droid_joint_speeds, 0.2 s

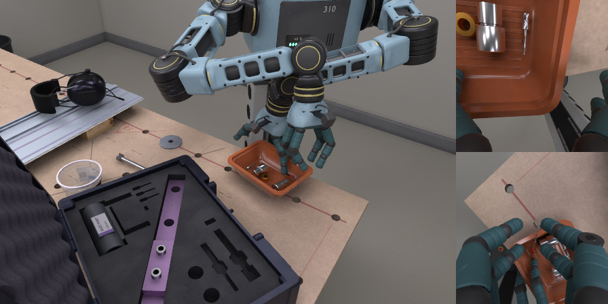R joints 69 40 -63 112 -115 100 -33, 489 -129 111, 28 3 -96, 11 -99 0, 20, tips 19 -18 131, 19 18 131, -19 18 131, -19 -18 131. L joints 93 -11 -104 84 -83 67 -50, 328 -177 16, -6 -16 -99, -80 -58 14, 112, tips 19 82 121, 19 -82 121, -19 -82 121, -19 82 121. Torso joints 692. Camera 1071 -423 606, -78 16 -60, 19 98 2

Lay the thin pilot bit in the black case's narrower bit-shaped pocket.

[-0.07, 0.01, -0.05, -0.08, -0.12, -0.05, 0.16, 0.82, 0.000, 0.000, 0.000, 0.000, 0.000, 0.000, 0.000, 0.000, 0.000, 0.000, 0.000, 0.000, 0.00, 0.00, 0.00, 0.00, 0.00, 0.00, 0.00, 0.00, 0.000, 0.000, 0.000, 0.000, 0.000, 0.000, 0.000, 0.000, 0.000, 0.000, 0.000, 0.000, 0.000]
